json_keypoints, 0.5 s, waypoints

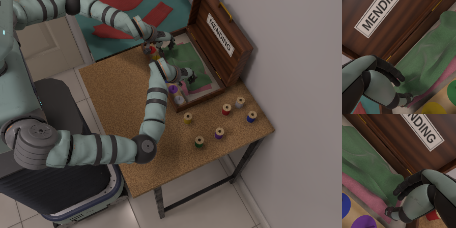R 609 -72 58, 6 0 -100, 100 0 6, 24, tips 13 21 105, 18 58 105, 4 58 105. L 609 108 60, 7 0 -100, -100 0 -7, 25, tips 13 -21 104, 17 -58 105, 3 -58 105. Base. Camera 262 -674 1189, 19 40 -90, 90 -43 0
{"right": {"points": [601.6, -71.9, 177.7, 587.2, -71.8, 56.6, 631.4, -71.7, 59.4], "thumb": [13.0, 20.8, 104.5], "index": [17.6, 57.7, 105.1], "middle": [3.6, 57.6, 105.3]}, "left": {"points": [600.9, 108.0, 179.8, 586.6, 107.6, 58.6, 631.2, 107.6, 61.6], "thumb": [13.1, -20.5, 104.5], "index": [17.4, -57.8, 105.2], "middle": [3.4, -57.9, 105.3]}, "base": [0.0, 0.0, 0.000]}

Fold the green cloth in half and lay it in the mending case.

{"right": {"points": [634.8, -126.3, 216.0, 606.7, -120.6, 95.1, 669.6, -132.3, 96.9], "thumb": [13.0, 10.8, 104.5], "index": [17.6, 67.7, 105.1], "middle": [3.6, 67.6, 105.4]}, "left": {"points": [575.0, 152.5, 237.4, 543.7, 152.5, 117.1, 608.2, 152.5, 117.6], "thumb": [13.1, -10.5, 104.5], "index": [17.4, -67.8, 105.2], "middle": [3.4, -67.9, 105.3]}}
